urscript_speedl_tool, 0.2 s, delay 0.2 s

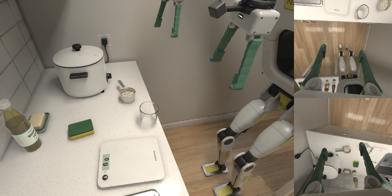R 88 228 757, -12 99 1, 53 7 -85, 112. L 221 225 395, -4 100 8, -10 -8 99, 116. Camera 1471, 1 64 77, 100 -2 0

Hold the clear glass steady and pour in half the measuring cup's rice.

speedl(in_tool([-0.056, 0.018, 0.140, 0.39, -0.25, -1.27]), a=5) # right
rq_move(25) # right
speedl(in_tool([0.084, 0.002, 0.134, -0.37, 0.19, 0.67]), a=5) # left
rq_move(16) # left
